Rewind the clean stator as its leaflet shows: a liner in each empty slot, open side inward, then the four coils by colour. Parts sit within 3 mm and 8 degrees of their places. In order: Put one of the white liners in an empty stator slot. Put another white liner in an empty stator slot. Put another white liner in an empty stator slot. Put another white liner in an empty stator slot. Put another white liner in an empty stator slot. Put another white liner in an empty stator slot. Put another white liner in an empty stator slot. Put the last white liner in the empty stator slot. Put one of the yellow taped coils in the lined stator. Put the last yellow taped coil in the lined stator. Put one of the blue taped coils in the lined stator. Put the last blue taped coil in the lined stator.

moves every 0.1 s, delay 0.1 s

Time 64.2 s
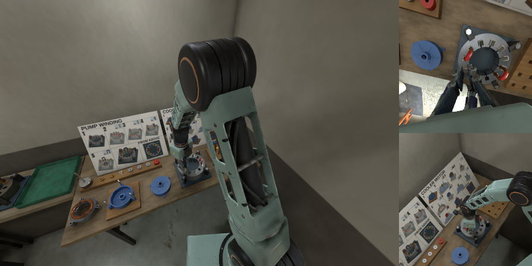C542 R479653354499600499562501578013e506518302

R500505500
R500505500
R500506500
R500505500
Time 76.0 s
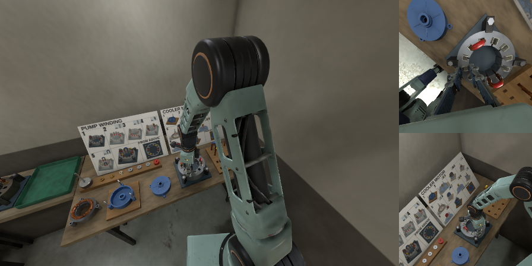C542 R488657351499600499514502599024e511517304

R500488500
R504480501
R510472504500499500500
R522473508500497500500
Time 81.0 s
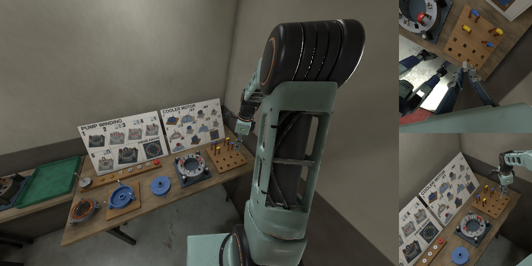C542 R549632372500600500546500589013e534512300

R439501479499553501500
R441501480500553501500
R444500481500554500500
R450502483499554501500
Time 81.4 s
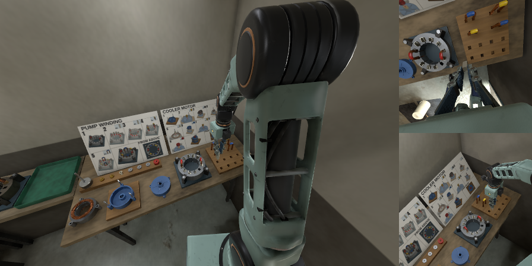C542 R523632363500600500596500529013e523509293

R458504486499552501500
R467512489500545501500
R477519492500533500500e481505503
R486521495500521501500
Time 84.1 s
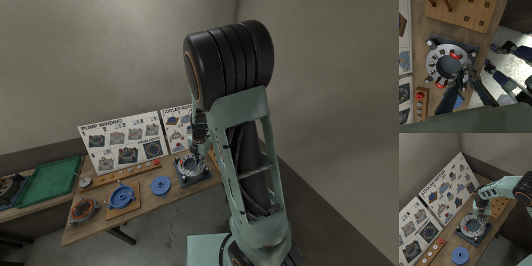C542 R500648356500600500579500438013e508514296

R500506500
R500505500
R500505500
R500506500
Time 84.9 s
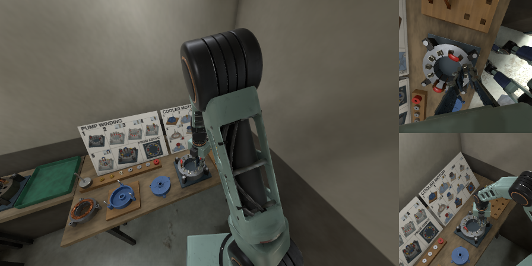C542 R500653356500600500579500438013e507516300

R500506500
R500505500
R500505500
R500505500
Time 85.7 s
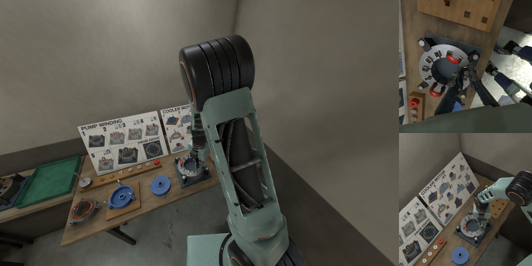C542 R500657356500600500579500438013e506518302

R500500500500500500510
hold
hold
hold
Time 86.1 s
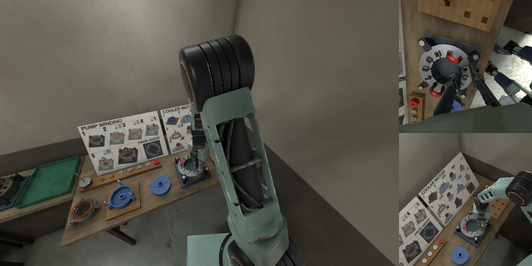C542 R500657356500600500579500438024e506518302

R500494500
R500486500
R502477502
R505471506500501500500
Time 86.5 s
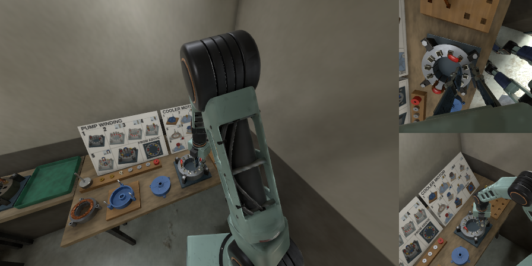C542 R500653356499600500579500438024e507516300

R513476517500504500500
R523487527500506500500
R533496539500509500500
R541499548500512500500
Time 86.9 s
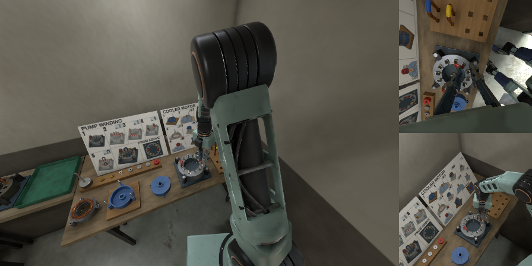C542 R507645365499600500574501433024e510514299

R544501551500514500500
R546501553500517500500
R545501552500517500500
R545500551501516499500
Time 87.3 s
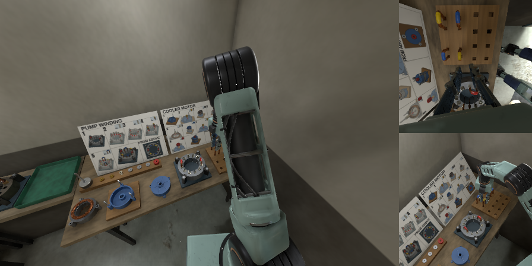C542 R527645386499600499557500418024e514523314

R543500550501514499500
R539501545501511500500
R531503535501508500500
R520504523501505500500
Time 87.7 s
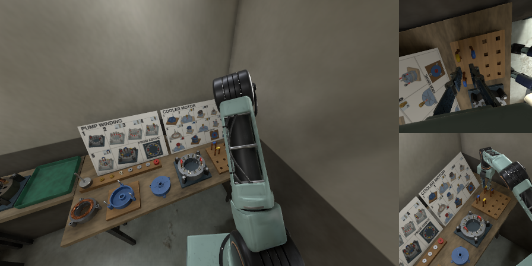C542 R545645407500600499540499409024e522537329

R510503513
hold
R500500501
hold
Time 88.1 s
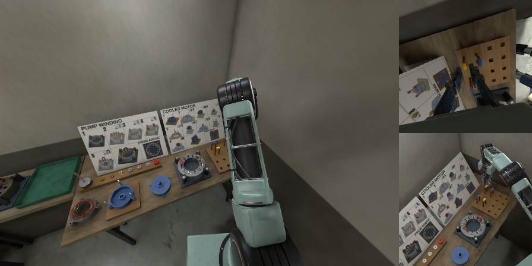C542 R549646411499600499538499407024e526543334

hold
hold
R500500500
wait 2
R499504500501501499500
R499509501
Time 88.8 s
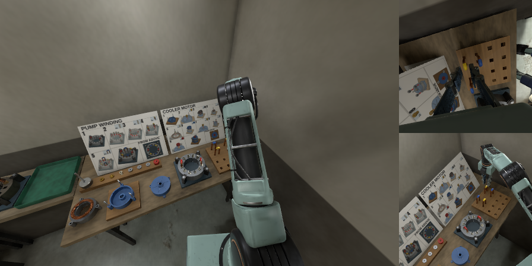C542 R549646412500600500538500407024e526543334

R498515501
R499519501
R499518500
R500511500
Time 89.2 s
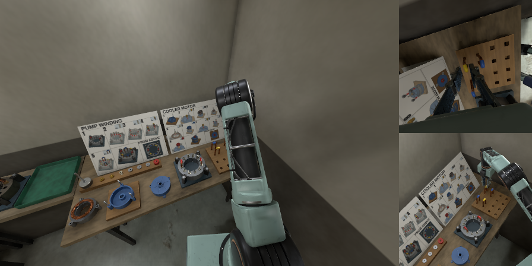C542 R548652412500600500537500407024e525545335

R500505500
hold
hold
R500500500500500500483
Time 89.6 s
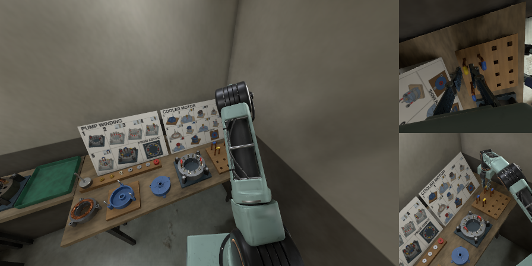C542 R548655412500600501537500407024e525547336

hold
hold
hold
hold
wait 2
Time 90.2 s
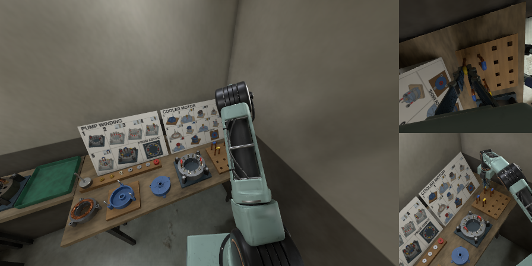C542 R548655412500600501537500407011e525547336

hold
hold
hold
R501492500
R500482499
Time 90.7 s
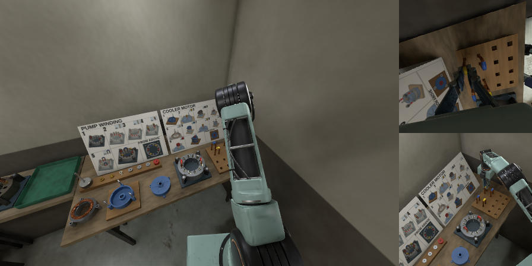C542 R548655412500600500537500407011e525547336

R497467497500497500500
R492456493500492500500e493476483
R482451484500483500500
R471455474500472500500
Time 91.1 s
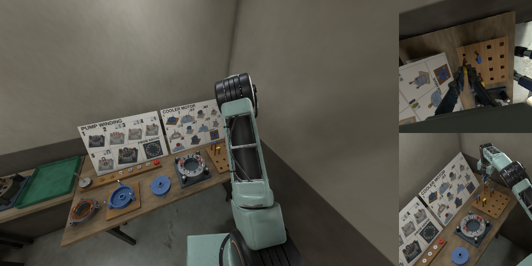C542 R546640410500600501545501411011e524540331

R461469463500461500500
R453483457499452500500
R449493454499446500500
R448498453499444500500
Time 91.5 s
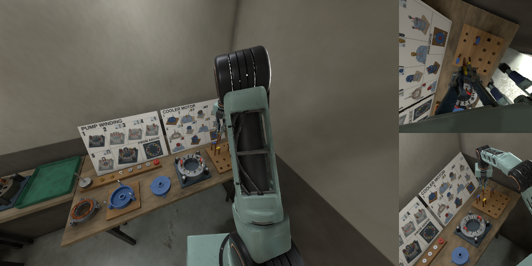C542 R528628394500600502588501453011e520523315

R448500452499444500500
R450500453499445500500
R449501453498445500500
R450502454499446500500
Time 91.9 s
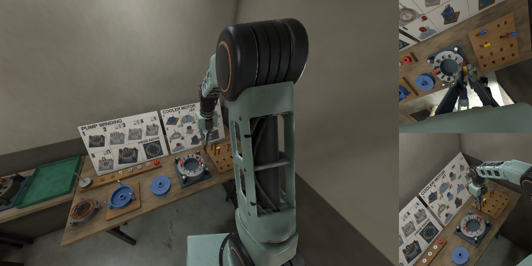C542 R506628373499600501594500535011e519513300

R454508457499451500500
R460514462499459500500
R470517472499470500500
R481515483499481500500
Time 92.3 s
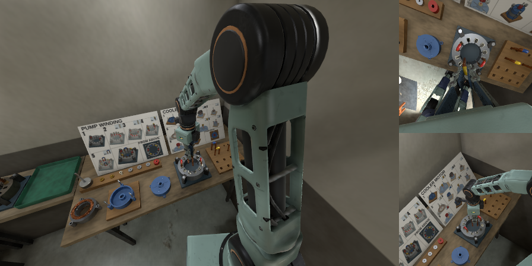C542 R487632356500600500550500586011e518510292

R491511492499491501500
R498506498
hold
R501501500
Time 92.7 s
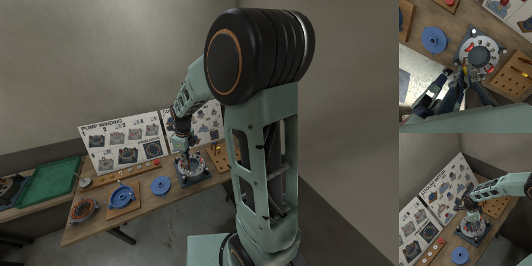C542 R483636353499600499539501592011e516510293

hold
hold
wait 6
R500501499
R500503498
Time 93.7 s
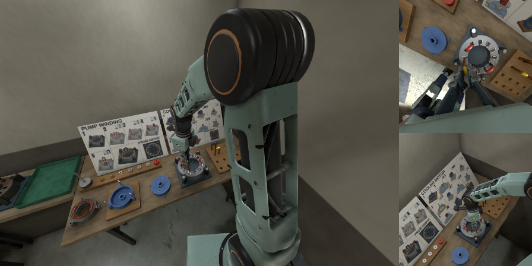C542 R483637353499600499540501592011e516510293

R500504499
R499505500
R500505501
R500505500
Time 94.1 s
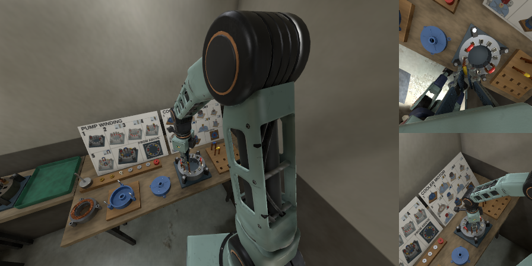C542 R483639352499600499540501592011e515511294

R500505500
R500505500
R500505500
R500505500
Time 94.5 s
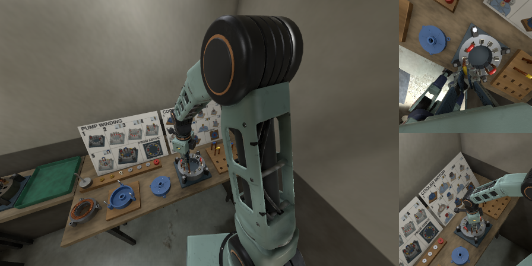C542 R483641352499600499540501592011e515512295

R500505500
R500505500
R500505500
R500505500
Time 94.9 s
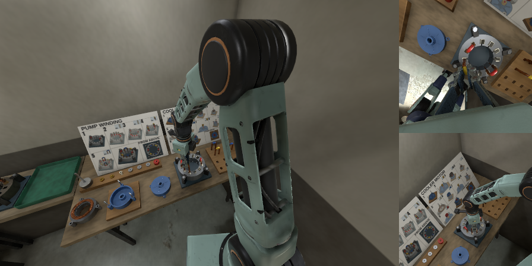C542 R483643352499600499540501592011e514512297

R500504500
R500504500
R500505500
R500505500
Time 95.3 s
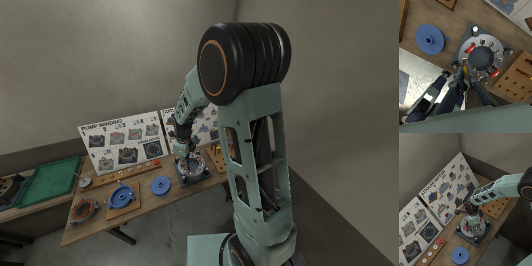C542 R483645352499600499540501592011e514513298

R501505500
R501505500
R500505500
R500505500
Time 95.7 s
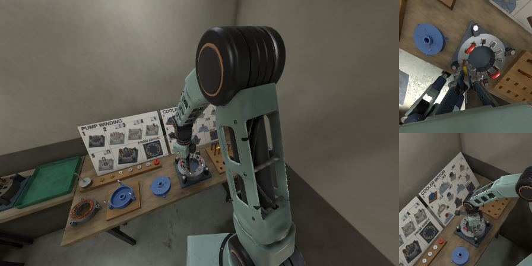C542 R483648352499600499540501592011e513514299

R500505500
R500505500
R500505500
R500505500
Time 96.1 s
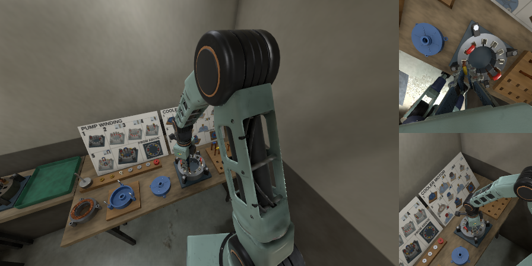C542 R483650352499600499540501592011e512515301

R500505500
R500504500
R500503500
hold
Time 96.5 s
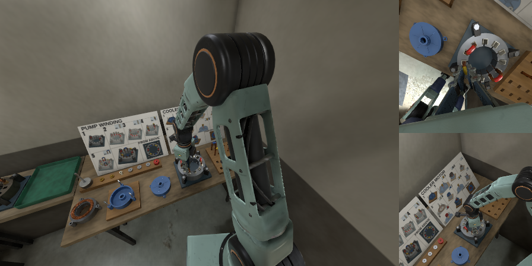C542 R483652352499600499540501592011e512516302

hold
R500500500500500500514
hold
hold
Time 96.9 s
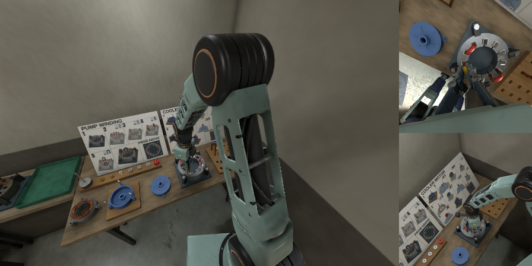C542 R483652352499600499540501592018e512516302

hold
R500499500
R500493500
R500486500
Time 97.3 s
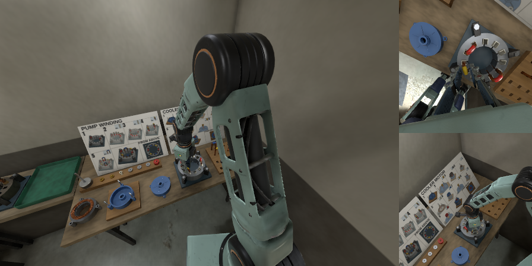C542 R483652352500600499540501592025e512516302

R503482502500498500500
R508484507500496500500
R518491516500492500500e507499501
R529497525500487500500
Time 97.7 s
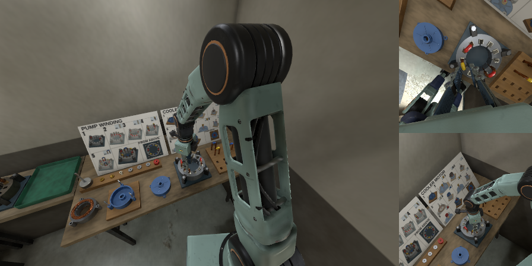C542 R486645355499600500535501593025e515513299

R540500535500481500500
R547500541500477500500
R551500543501473500500
R552500544501470500500
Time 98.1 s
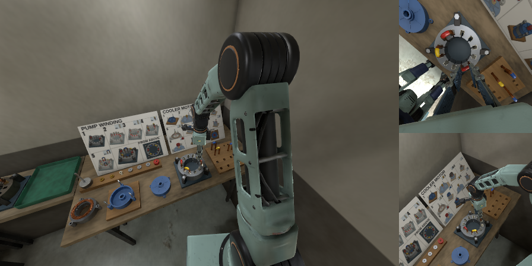C542 R504645370500600499506501600025e522516306

R549500542501473500500
R545501539501478500500
R534503529501484499500
R523504520501489499500
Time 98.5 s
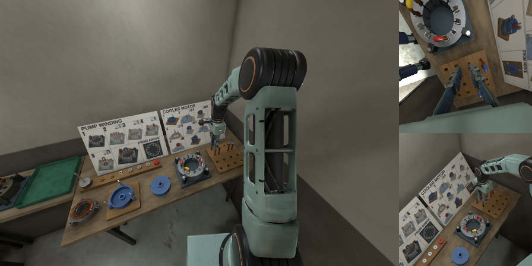C542 R525645387499600499469501595025e534523316

R512503511
R504501504501498500500
hold
hold
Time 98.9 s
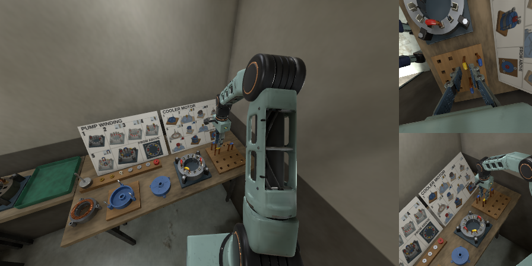C542 R530646391500600500462500592025e537526319

hold
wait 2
R500504499500501500500
R500509499
R501516499
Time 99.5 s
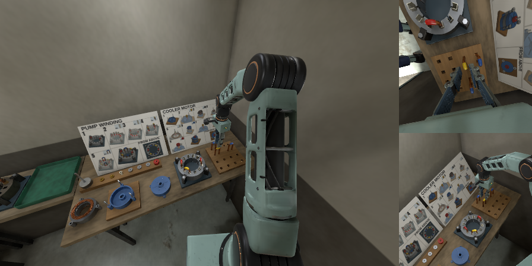C542 R530646391500600500462500593025e537526319

R501520499
R501518499
R500511500
R500505500
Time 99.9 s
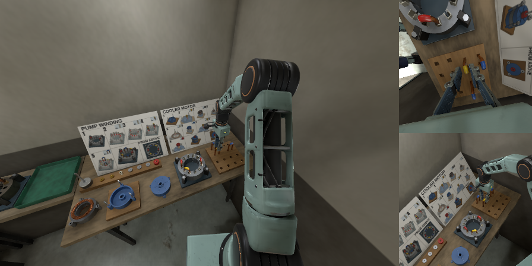C542 R530654391500600500463500593025e537529322

R500502500
hold
R500500500500500500482
hold
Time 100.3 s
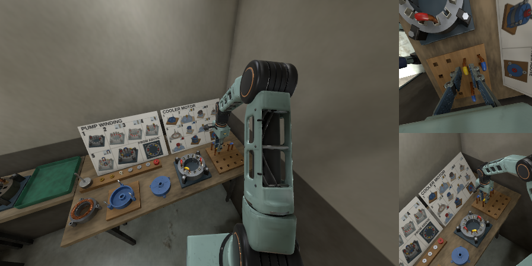C542 R530655391500600500463500593025e537529323

hold
hold
hold
hold
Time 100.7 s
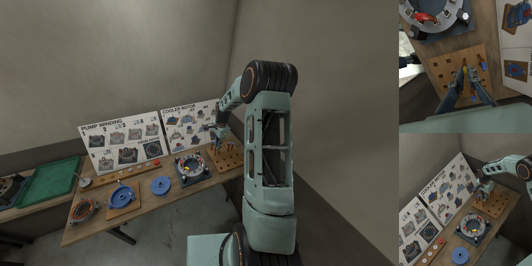C542 R530655391500600500463500593011e537529323

hold
hold
R500492500
R499482500500501500500
R496467499500503500500
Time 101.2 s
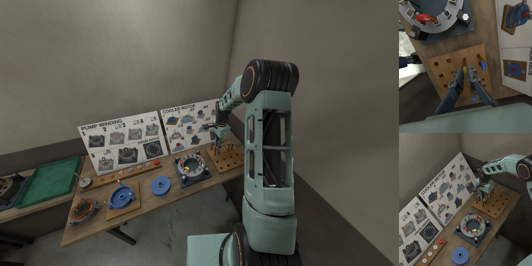C542 R530653391500600500463500593011e537529322

R491458497500506500500
R478460492500513500500
R464471487499522500500
R450483482499531500500
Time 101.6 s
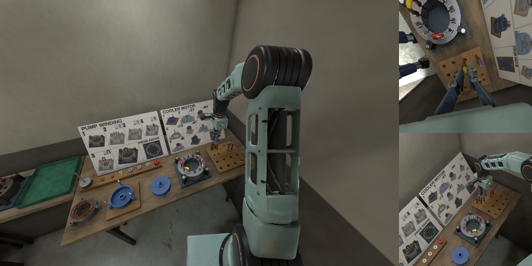C542 R523637388500600501478499597011e534522315

R443495479499536500500
R447500481499534500500
R457501484499527500500
R472503489499518501500
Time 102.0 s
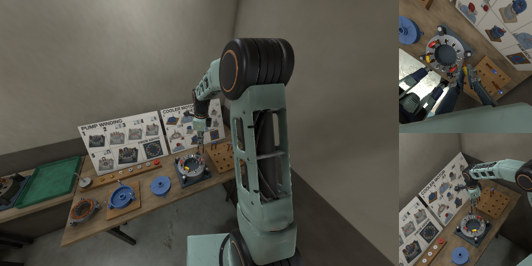C542 R500634380500600500527500596011e523518309

R486503495500510501500
R495504498
R498503499500501500500
R499503500
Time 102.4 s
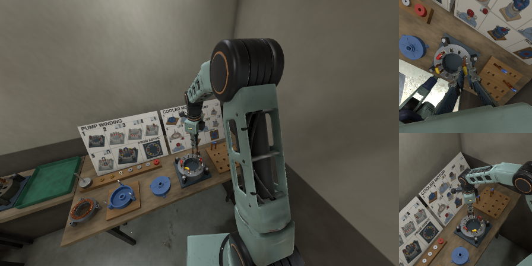C542 R494636378500600500539500592011e518518308

hold
hold
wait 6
R501500500
R502501500
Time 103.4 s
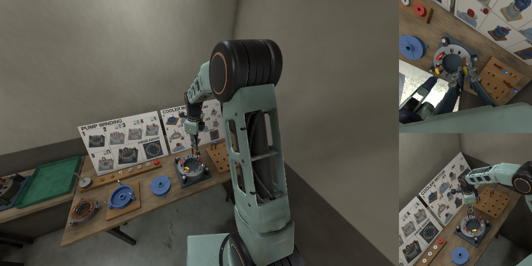C542 R494636378500600500539500592011e518518308

R502503500
R501504500e496501500
R500505500
R499505499
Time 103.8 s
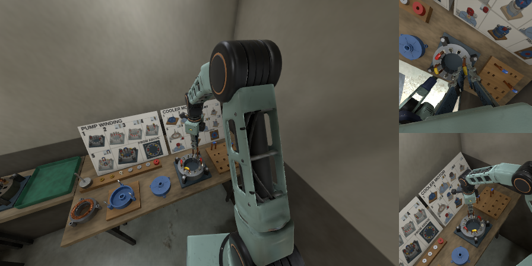C542 R495638378500600500539500592011e518519309

R500505499
R500505500
R500505500
R500505500
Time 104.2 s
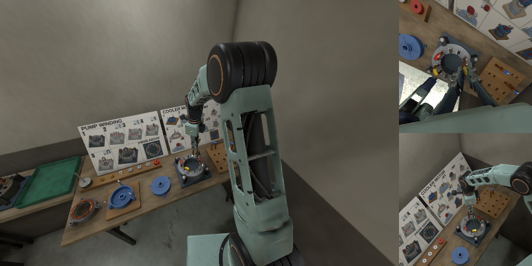C542 R495640378500600500539500592011e517519309

R500505500
R500505500
R500505500
R500505500
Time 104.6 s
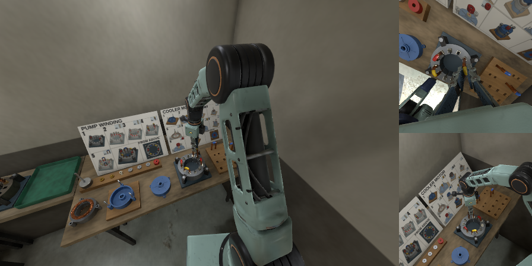C542 R495642378500600500539500592011e517520310

R500505500
R500505500
R500505500
R500505500
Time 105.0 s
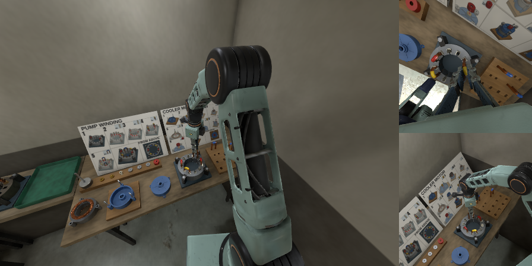C542 R495645378500600500539500592011e516521312

R500505500
R500505500
R500505500
R500505500
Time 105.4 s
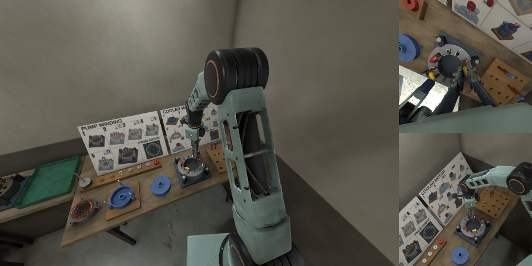C542 R495647378500600500539500592011e516522313

R500505500
R500505499
R500505499
R500505500
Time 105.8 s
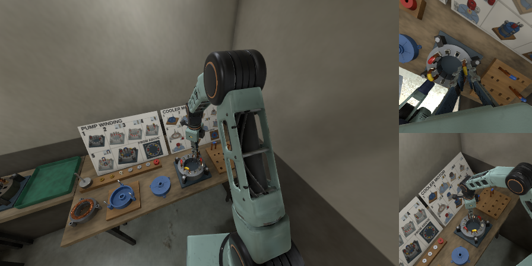C542 R495649378500600500539500592011e516523314

R500505500
R500506500
R500505500
R500503500
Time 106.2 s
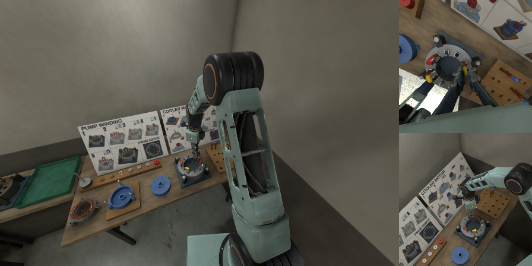C542 R495652378500600500539500592011e515524315

R500501500
hold
hold
R500501500500500500515
R500501500500500500513
